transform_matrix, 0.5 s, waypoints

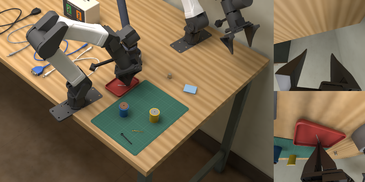R 109 -100 20, 34 36 -87, -73 68 0, 2. L 303 303 122, 70 -7 -71, 31 93 21, 75. Camera 1034 -907 1256, -51 47 -72, 65 76 5
right matrix: -0.590 -0.733 0.339 0.109 -0.636 0.680 0.364 -0.100 -0.497 -0.001 -0.868 0.020; gripper: 0.002
left matrix: -0.648 0.306 0.698 0.303 0.365 0.929 -0.069 0.303 -0.669 0.210 -0.713 0.122; gripper: 0.075

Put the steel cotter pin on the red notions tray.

right matrix: -0.591 -0.733 0.336 0.109 -0.637 0.680 0.363 -0.100 -0.495 0.000 -0.869 0.020; gripper: 0.014
